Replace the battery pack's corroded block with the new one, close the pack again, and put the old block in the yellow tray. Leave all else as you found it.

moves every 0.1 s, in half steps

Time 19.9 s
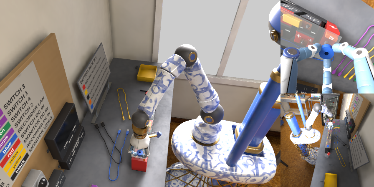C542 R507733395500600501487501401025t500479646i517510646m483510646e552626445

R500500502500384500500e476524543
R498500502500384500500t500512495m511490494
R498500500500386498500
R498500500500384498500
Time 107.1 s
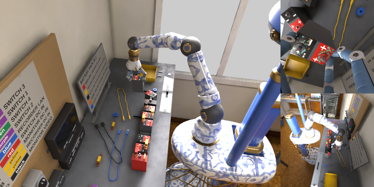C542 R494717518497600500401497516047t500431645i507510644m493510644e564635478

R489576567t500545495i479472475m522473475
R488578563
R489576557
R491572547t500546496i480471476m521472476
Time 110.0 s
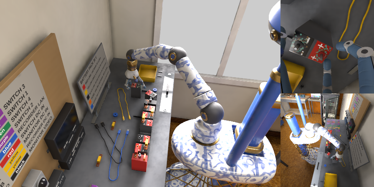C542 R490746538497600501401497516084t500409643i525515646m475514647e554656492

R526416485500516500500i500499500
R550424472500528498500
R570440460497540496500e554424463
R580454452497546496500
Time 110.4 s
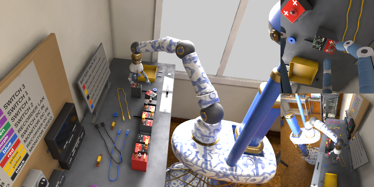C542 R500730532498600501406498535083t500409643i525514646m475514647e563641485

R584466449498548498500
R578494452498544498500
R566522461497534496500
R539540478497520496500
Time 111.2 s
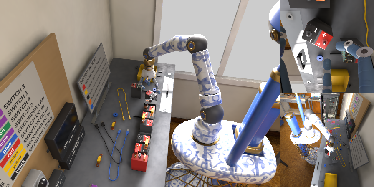C542 R518734521500600500424500565083t500409643i525514646m475514647e571630476

hold
R494516503
R491536506
R493550503
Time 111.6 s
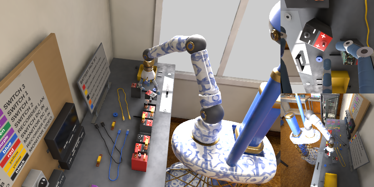C542 R517738522500600500424500564083t500409643i525514646m475514647e570632478

R498554500
R500548500
R500538500
R500522500
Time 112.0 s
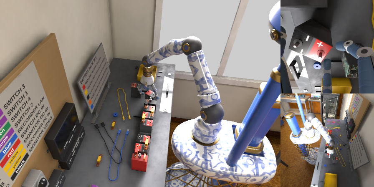C542 R516748522500600499424500565083t500409643i525514646m475514647e567636482

hold
hold
hold
hold
R500500500502500502500t500515504i496498500m505497500
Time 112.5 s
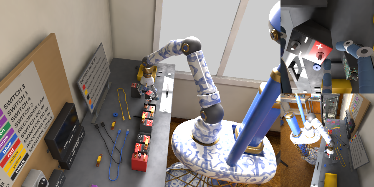C542 R516749522500600500424500564083t500409643i525514646m476514647e567637482

Rt500521504i491495500m509495500
R500498500503500504500t500520503m505497500
R500498500503500504500t500507501i496498500m505497500
R502500498t500515501i493495496m508494496
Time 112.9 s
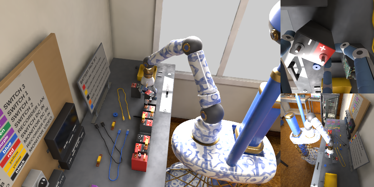C542 R517749522498600502424497564063t500426646i518512647m481512647e567635481

R504500497t500532500i476485485m526484484
R507500495t500547495i464477469m537477468
R507500495t500549493i464474465m536474464
R505498495t500548493i474473472m526472471
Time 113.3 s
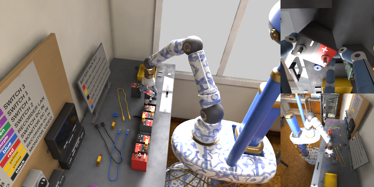C542 R518749521498600502424497564048t500434645i506514642m495514642e568635481

R505498495i474474472m527474471
hold
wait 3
R502498500
R502496500
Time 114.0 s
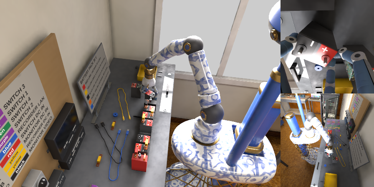C542 R518749521498600502424497564048t500435645i506514642m495514642e568634481

hold
hold
R502474500
R502450500e519482484
R500422500e526474475
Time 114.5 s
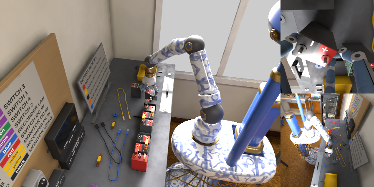C542 R519745521498600502424497564048t500435645i506514642m495514642e570632479

R500400500e524470467
R500390498
R500388498
R497390493
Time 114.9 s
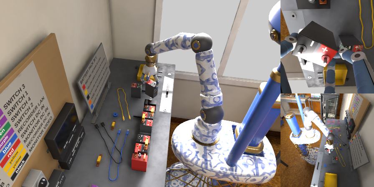C542 R519723520497600502424497564048t500435646i506514642m495514642e575626470

R497398482500498498500
R493422452500490498500
R489446423498484500500
R485470403498482500500
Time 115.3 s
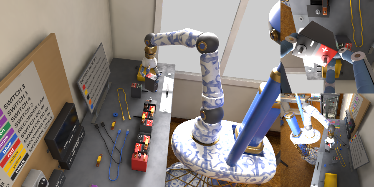C542 R517706511497600502419496559048t500435646i506514642m495514642e579620460

R484488397498482498500
R484496397498480498500
R484498395498480498500
R486498395500480498500
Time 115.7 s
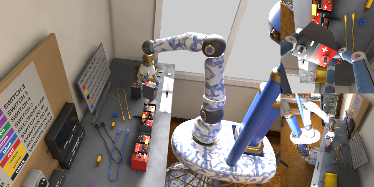C542 R514706488497600502412497547048t500435646i506514642m495514642e581616447

R486498395500480498500
R484500397498480498500
R484504397498480498500
R484508397498480498500
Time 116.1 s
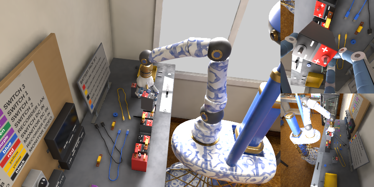C542 R510707466497600502406497533048t500435646i506514642m495514642e583614438

R485508399498480500500
R485510403498482500500
R486512409498484498500
R489514433498486498500
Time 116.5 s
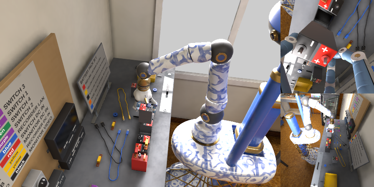C542 R507710444497600501402497520048t500435646i506514642m495514642e583614435

R495514462
R499508484
R499498496500498500500
hold
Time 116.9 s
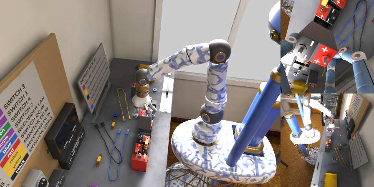C542 R506713439497600501401497516048t500435646i506514642m495514642e582614435

hold
R500496502498500498500
hold
R502504500500500498500
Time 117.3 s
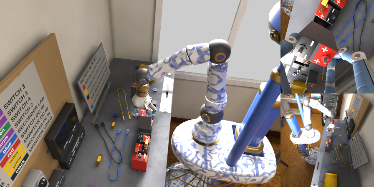C542 R506713439497600500401497516048t500435646i506514642m495514642e581614436

R502520498501500496500
R502538498503500495500e475506531
R502550500
R502558500
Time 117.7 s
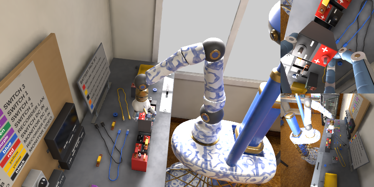C542 R507721439498600502401498516048t500435646i506514642m495514642e577616441

R502562498
R500556500
R502544500
R502526500
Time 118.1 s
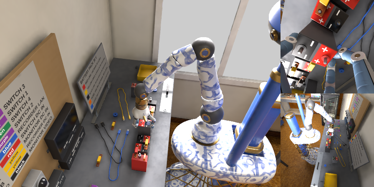C542 R506734439498600502401498516048t500435646i506514642m495514642e569619447

R502508500
hold
hold
R502498500
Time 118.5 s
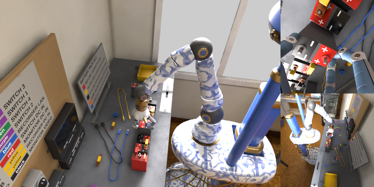C542 R507736439498600502401498516048t500435646i506514642m495514642e568619447

R500502500502500498500
R500504502
R500504502
R502506500
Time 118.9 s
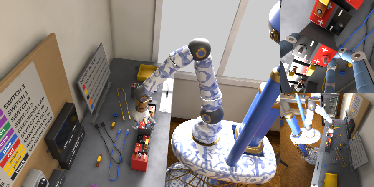C542 R507738439499600503401498516048t500435646i506514642m495514642e566620448

R502506500
R500506500
R500506500
R502506500
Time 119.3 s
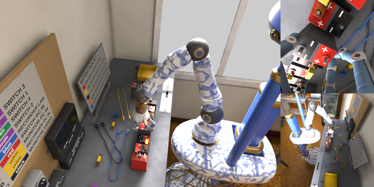C542 R507740439499600502401498516048t500435646i506514642m495514642e565621449

R502506500
R500506500
R500506500
R502506500
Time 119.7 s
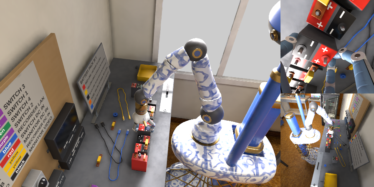C542 R507743439499600502401498516048t500435646i506514642m495514642e563621450

R502506500
R500506500
R500508500
R502506500
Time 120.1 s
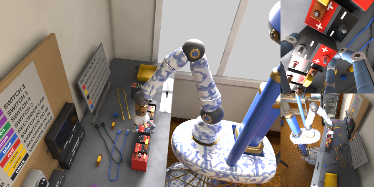C542 R507745439499600502401498516048t500435646i506514642m495514642e561622450

R502506500
R500506500
R500506500
R500506500
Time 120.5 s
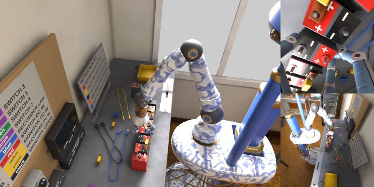C542 R507748439499600502401498516048t500435646i506514642m495514642e559623451

R502506500
R502504500
hold
R500496500
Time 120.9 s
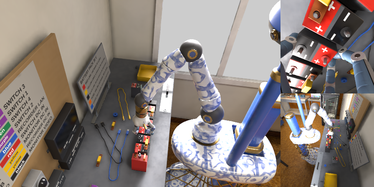C542 R507748439499600502401498516048t500435646i506514642m495514642e559624451

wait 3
R500496500
hold
Rt500520501i486485487m515484486
Rt500492500i509505498m491505498
Rt500493501
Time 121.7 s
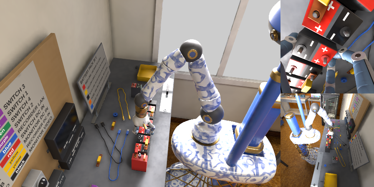C542 R507748439499600502401498516051t500433646i507515641m494515642e559624451

Rt500493501i509505498m491505498
Rt500493500i510505498m490505498
R500504500500498500500t500493500i512502503m488502503
Rt500493500i509498506m490498506
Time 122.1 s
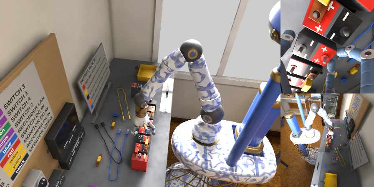C542 R507748439499600502401499516073t500423646i519520639m482520640e559624451

Rt500493499i504494505m495495505
Rt500492498i501495504m498495504
Rt500491497
Ri501497502
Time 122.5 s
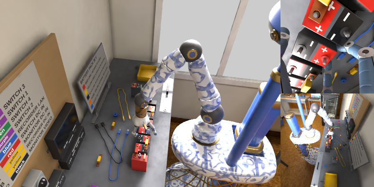C542 R507748439499600502401499515082t500412644i524516646m475516646e559624451

Ri501496503m500497501
Ri501495502m500496500
R502496500i499495501m501495500
R502480500i497496498
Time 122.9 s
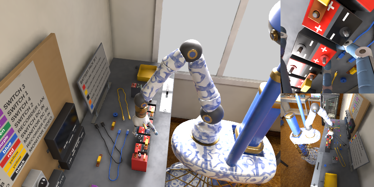C542 R507747439499600502401499515084t500409643i526514649m475515647e559624451

R500458502i496497496m502496499
R493432507i497500496m502496498
R480418514
R453436530i501502501m499503500
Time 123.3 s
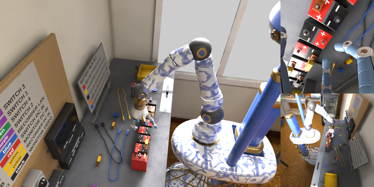C542 R503733441499600503401498515079t500409643i523513645m477511646e567620448

R427464545
R429486544
R464498523500502500500
hold
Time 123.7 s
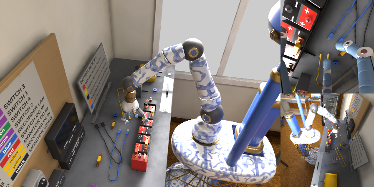C542 R492730448500600502401499516083t500409643i525514647m476514646e561623453

hold
R473500517500500500500
R446502535498500500500
R429518544
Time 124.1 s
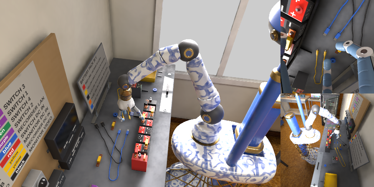C542 R485731453499600501401499516083t500409643i525514647m476514646e557626456

R424534547
R427554545500500500500
R435568541
R442574536
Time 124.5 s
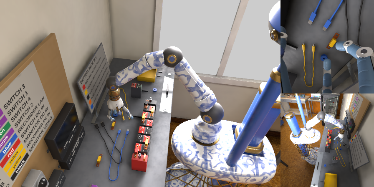C542 R470743462501600500401501516083t500409643i525514647m476514646e542640463

R449572532500500502500
R466560523
R480542512
R493522503
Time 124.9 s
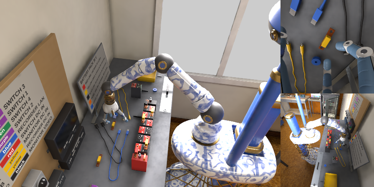C542 R463755466500600500401500516083t500409643i525514647m476514646e534651466

hold
hold
hold
R500514500t500514504i497498500m503498501
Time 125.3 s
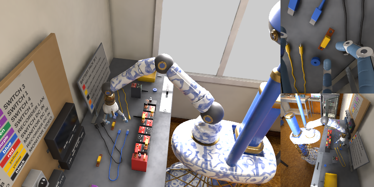C542 R463755466500600500401500517082t500410643i525514647m476514646e533651466

R500528500500498500500t500520504
R500536500t500519502m502498500e490522512
R500536502t500516500e490524512
R500536502498500500500t500515500e489522506
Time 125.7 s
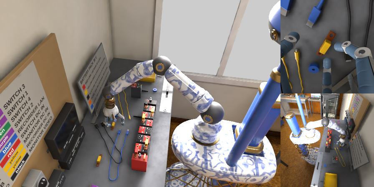C542 R463763467500600500401500516062t500434647i522512647m478512647e531656468

R500534500t500517500e490518502
R500520498t500517500e492512502
Rt500513500
Rt500512500
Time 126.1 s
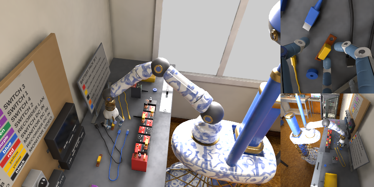C542 R463767466500600500401500516049t500454647i522512647m478512647e530658468

Rt500512500
Rt500512500
Rt500509500m501500500
Rt500506500i495498500m505498500
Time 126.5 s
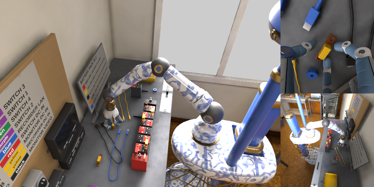C542 R463767466500600500401500516039t500467647i522512647m478512647e530658468

Rt500506500
Rt500506500i495497500m504497500
Rt500506500i495497500m504497500
Rt500506500i495497500m504497500
